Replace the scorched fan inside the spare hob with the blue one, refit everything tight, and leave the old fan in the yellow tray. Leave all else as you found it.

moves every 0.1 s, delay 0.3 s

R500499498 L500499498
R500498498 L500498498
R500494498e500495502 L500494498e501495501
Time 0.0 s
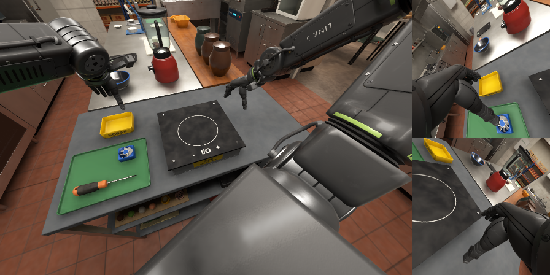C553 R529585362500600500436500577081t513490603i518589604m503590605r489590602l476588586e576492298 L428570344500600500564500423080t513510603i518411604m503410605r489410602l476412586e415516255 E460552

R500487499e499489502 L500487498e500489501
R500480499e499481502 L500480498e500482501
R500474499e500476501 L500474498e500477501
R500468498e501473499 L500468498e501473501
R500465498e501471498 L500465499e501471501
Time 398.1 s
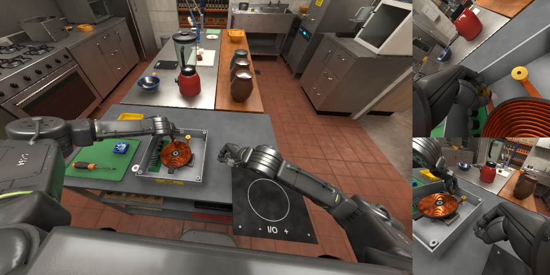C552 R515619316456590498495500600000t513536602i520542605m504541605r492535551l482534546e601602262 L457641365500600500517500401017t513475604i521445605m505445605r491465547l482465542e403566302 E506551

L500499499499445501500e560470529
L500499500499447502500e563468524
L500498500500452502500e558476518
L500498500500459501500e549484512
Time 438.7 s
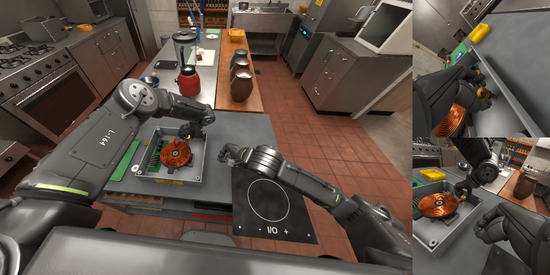C552 R515618316456590498495500600000t513536602i520542605m504541605r492535551l482534546e601601262 L477641363500600500599500489031t513483604i520439605m504440605r491465548l482465544e456553317 E506551

L499487499500527500500l500500501
L498483499500545500500r500500502l500500501e472473501
L499482498500558500500l500500501e457475499
L500485498499567500500e443484496
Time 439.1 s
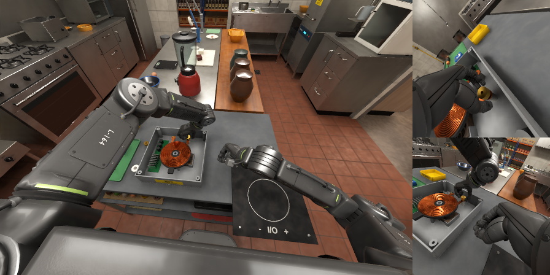C552 R515619316456590498495500600000t513536602i520542605m504541605r492535551l482534546e601601262 L477641363500600500599500485036t513485604i520437605m505436605r492466553l482466548e455552317 E506552

L501488497499572499500e430501492
L501492498500573499500e422516486
L500495498501574499500e421524480
L499497499501574499500e432521477
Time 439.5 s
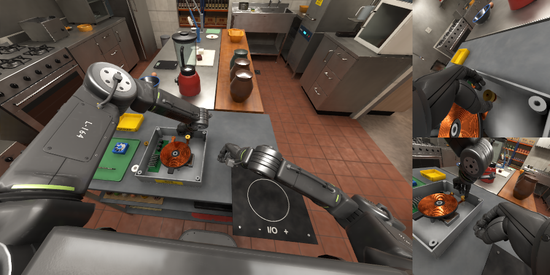C552 R515619316456590498495500600000t513536602i520542605m504541605r492535551l482534546e601601262 L476636363499600499575500434036t513485604i520437605m505436605r492466555l481466549e443544317 E506551

L498498499501572499500e447514478
L498499499501568499500e462508483
Re500499501 L499499499501563498500e481496490
Re500500501 L499499500501555498500e496490498
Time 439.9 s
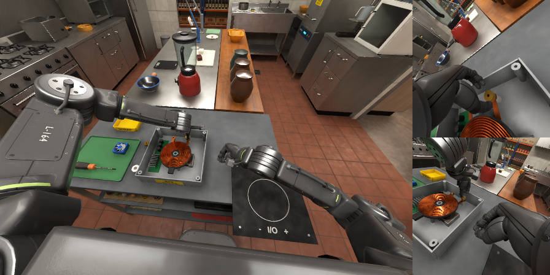C552 R515619316456590498495500600000t513536602i520542605m504541605r492535551l482534546e601601262 L477635362499600498504498400036t513485604i520437605m505436605r492466555l481466549e420549313 E506551

L499499503502546498500e497503498
L500499504503539498500
L500501503502536498500e491539493
Re497502500 L500504501501541499500
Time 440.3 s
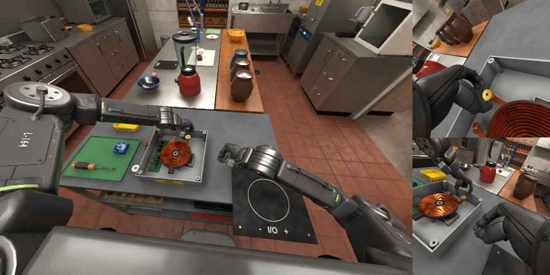C552 R515619316456590498495500600000t513536602i520542605m504541605r492535551l482534546e601601262 L477635361498600497436496423036t513485604i520437605m505436605r492466555l481466549e412549309 E506551

L499509499500552499500
L500513498500558498500
L501516498500555497500
L502514497500542497500
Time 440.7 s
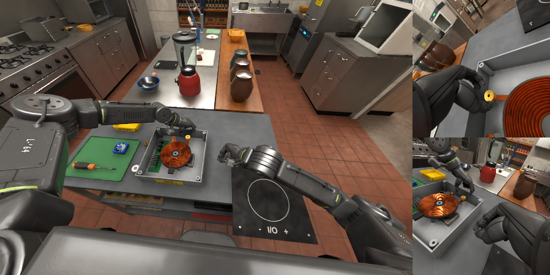C552 R515619316456590498495500600000t513536602i520542605m504541605r492535551l482534546e601602262 L477636363498600500410498456036t513485604i520437605m505436605r492466555l481466549e409558307 E506551

L502509497500526498500
hold
hold
hold
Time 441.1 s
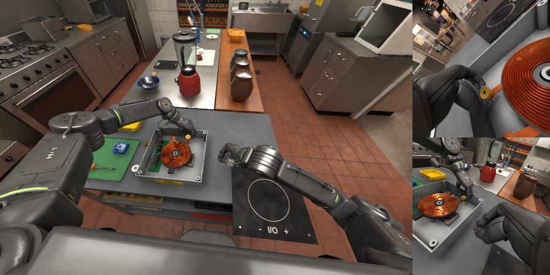C552 R515619316456590498495500600000t513536602i520542605m504541605r492535551l482534546e601602262 L477640363499600500401499513036t513485604i520437605m505436605r492466555l481466549e418570309 E506552

hold
hold
Lt500495500i500505500m500504500l501501501
Lt500490500i500510500m500510500
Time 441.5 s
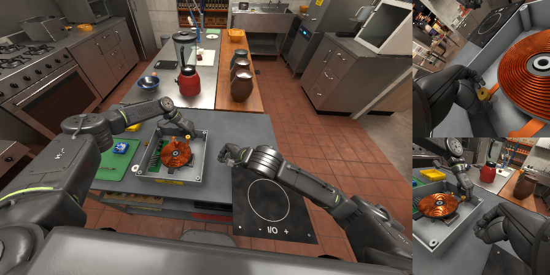C552 R515619316456590498495500600000t513536602i520542605m504541605r492535551l482534546e601602262 L477641362500600500403500524036t513485604i520437605m505436605r492466555l481466549e421572310 E506552

Lt500489500i500510500m500511500
Lt500495500i500502500m500502500
Lt501489497i499503499m500502499r500500498l500500498
Lt502481493i499507497m500505497
L500499499500496500500t502480493i499509497m500507497r500500497l501500498
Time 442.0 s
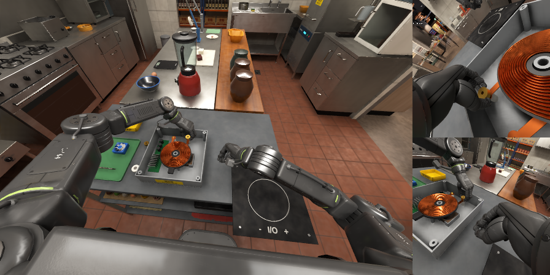C552 R515619316456590498495500600000t513536602i520542605m504541605r492535551l482534546e601602262 L477641362500600500403500524020t513478605i520445605m505445605r492466555l482467550e421572310 E506552

L501499498500489500500t502480493i499511497m500509497l501500498
L501499498500478500500r500500498
L501499498500468500500r500500498l500500498e476490491
L500499499501459500500t503480493r500500498l500500498
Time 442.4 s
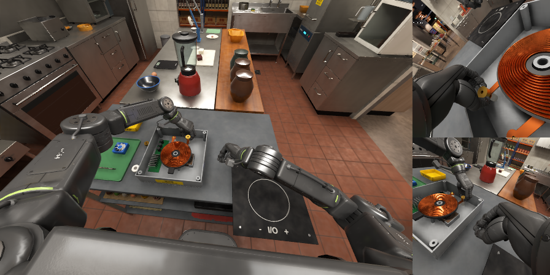C552 R515619316456590498495500600000t513536602i520542605m504541605r492535551l482534546e601602261 L477641362500600500402500522018t513475604i520445605m505445604r492466553l482467548e421572310 E506552

L500499499501452500500t504480493r500500498
L501499499501451500500e486466499
L501499498500453499500r500500498l500499498
L501499498500457498500e501471505
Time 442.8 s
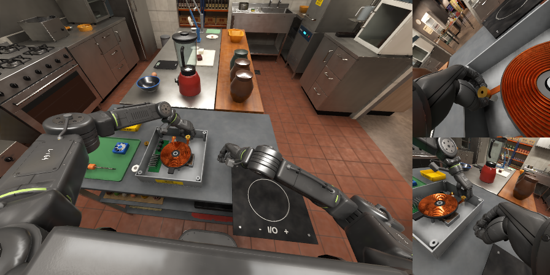C552 R515619316456590498495500600000t513536602i520542605m504541605r492535551l482534546e601602262 L477642363499600500401499486017t511475604i521446605m505446604r492466551l482467545e414569308 E506551

L501500497499457498500e494497497
L501499497500454498500t505480493r500499499l500499499
L501499499501449499500
L500498500502445499500
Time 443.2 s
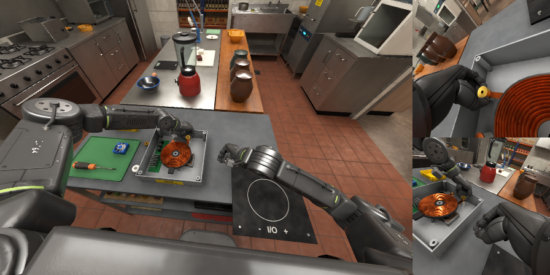C552 R515619316456590498495500600000t513536602i520542605m504541605r492535551l482534546e601602262 L476642363498600500421498439017t511475604i521446605m505446604r492466549l482466543e411559308 E506551

L500499501502444500500e513526502
L500500501501443500500t510482493i497511496r500499499e524519509
L500500501500443500500e532512514
L500500501499443500500e538506517
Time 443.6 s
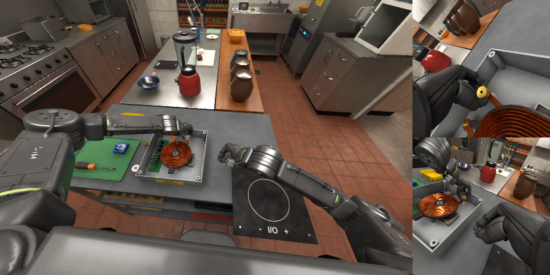C552 R515618316456590498495500600000t513536602i520542605m504541605r492535551l482534546e601602262 L477641362499600499463499407016t509474603i521445605m507444605r492466548l482465543e409564306 E506551

L501500500499444500500e544495520
L501499499499444500500e551482523
L501499499500445501500e560469524
L501499499500445501500e565463521
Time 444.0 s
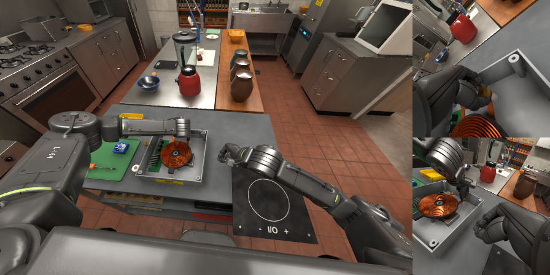C552 R515619316456590498495500600000t513536602i520542605m504541605r492535551l482534546e601602262 L477641363500600500523499403017t513476604i519445605m505447604r492465547l482465543e416569309 E506551

L500499499500445502500e567466515
L500498500500446502500t503481494r499499499e567473509
L500498500500450501500e559483504
L500498500500457501500e549491500
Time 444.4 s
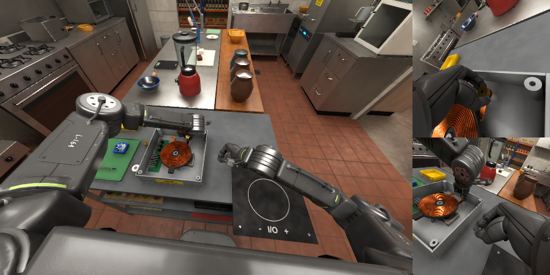C552 R515618316456590498495500600000t513536602i520542605m504541605r492535551l482534546e601602262 L477641363501600499574499432017t514475604i519445605m505446604r492465547l482465543e433561316 E506552

L500499500500469500500e534496498
Li499510497
L500499499t502491498i500505499m500503499
Lt501500500i500499500m500501500
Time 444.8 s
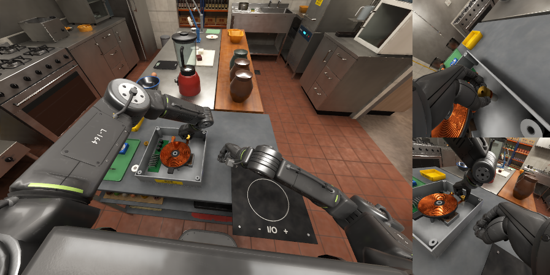C552 R515619316456590498495500600000t513536602i520542605m504541605r492535551l482534546e600602262 L476641363500600500598500478017t513476604i519445605m505447604r491464547l482465543e451554318 E506551

Lt501501500m500499500
L500500499499499500500t501501500i499498500m500498500
Lt501501500i500497500m500498500
Lt501502500i500496500m500497500
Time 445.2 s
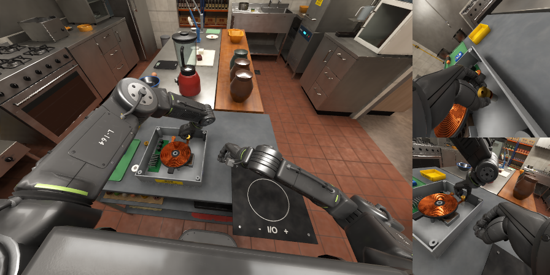C552 R515618316456590498495500600000t513536602i520542605m504541605r492535551l482534546e601602262 L477641363500600501599500488019t512477604i520445605m505446605r491464547l482465543e456553318 E506552

Lt501508500i500494500m500492500r500500501l500500501
L500499498t500507500i500495500r500502505l500502504
Lt500505500r500501504l500501503
Lr500501506l501501505
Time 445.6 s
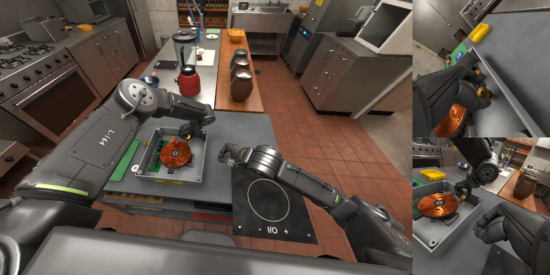C552 R515619316456590498495500600000t513536602i520542605m504541605r492535551l482534546e601602262 L477641363500600500599500489025t513479604i519441605m505443605r491464547l482465543e456553317 E506551

L500496498500507500500r500501504
L500490498500518500500r500501504l501501503
L499485499500534500500r500500502l500500501
L498482499500551500500r500500501l500500501e464473500
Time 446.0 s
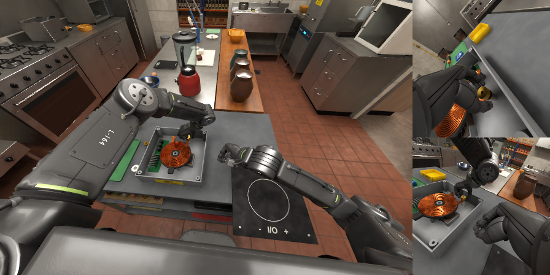C552 R515618316456590498495500600000t513536602i520542605m504541605r492535551l482534546e601602262 L477641363500600500599500489036t513485604i519437605m505436605r491465552l482467547e456553317 E506552

L498483498500563500500l500500501e451477498
L500486498499570499500e435490494
L501490497499572499500e425507489
L501494498500573499500e420523483
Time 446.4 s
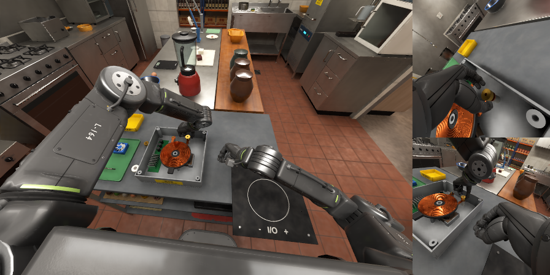C552 R515619316456590498495500600000t513536602i520542605m504541605r492535551l482534546e600602262 L476637363500600500587500451036t513486604i519437605m505436605r491466555l482467549e450547318 E506552

L500496499501573499500e427523479
L498498500502574499500e438517477
L498498499502571499500e455510480
Re499500501 L498499498501566499500e469504485
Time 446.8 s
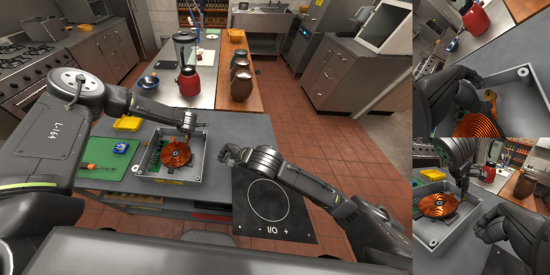C552 R515619316456590498495500600000t513536602i520542605m504541605r492535551l482534546e601602262 L477634362500600498526498404036t513486604i519437605m505436605r491466555l482467550e429546315 E506552

L499499498501560499500e492488495
L499499501501551498500e499491499
L499499504502543498500e497510499
L500500505502537498500e490533494
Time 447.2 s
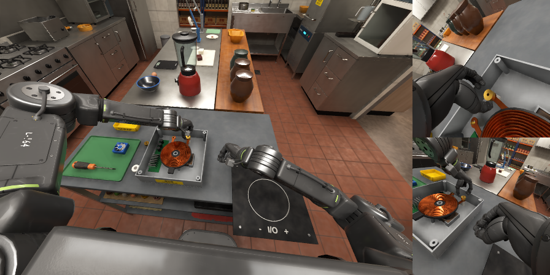C552 R515619316456590498495500600000t513536602i520542605m504541605r492535551l482534546e601602262 L477634361498600498451497413036t513486604i519437605m505436605r491466555l482467550e412550309 E506551

L500502502501537498500e490546492
L499506500500545499500
L499511499500556499500
L500515498500558498500
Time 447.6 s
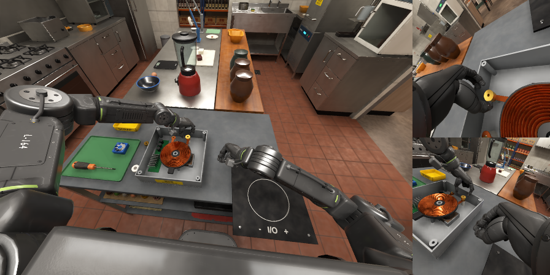C552 R515618316456590498495500600000t513536602i520542605m504541605r492535551l482534546e601602262 L477635363498600499416498446036t513486604i519437605m505436605r491466555l482467550e410551308 E506551

L502516497500551497500
L502512497500535497500
L501507497500520498500
hold
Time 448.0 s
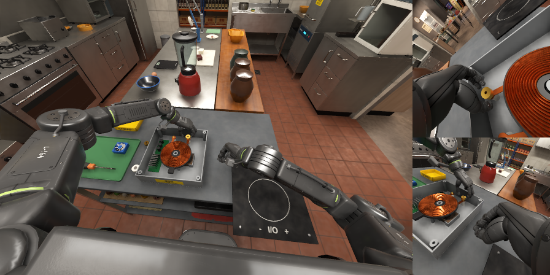C552 R515618316456590498495500600000t513536602i520542605m504541605r492535551l482534546e601602262 L476638363498600500400498500036t513486604i519437605m505436605r491466555l482467550e414566308 E506552

hold
hold
hold
Lt500498500i500501500
